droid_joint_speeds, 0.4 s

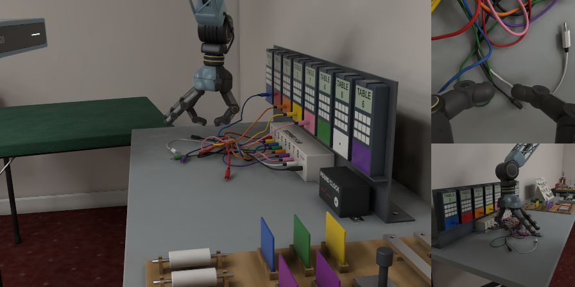R joints 12 68 49 105 -67 47 -116, 622 262 65, -8 1 -100, -98 -15 8, 20, tips 0 -23 158, 30 125 157, 0 21 160, -30 125 157. Torso joints 627. Base. Camera 705 -1193 411, -5 96 -27, 100 4 -3

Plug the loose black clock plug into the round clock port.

[-0.08, 0.04, -0.09, 0.04, -0.21, -0.07, -0.15, 0.87, 0.000, 0.000, 0.000, 0.000, 0.000, 0.000, 0.000, 0.000, 0.000, 0.000, 0.000, 0.000, 0.000, 0.000, 0.000, 0.000]
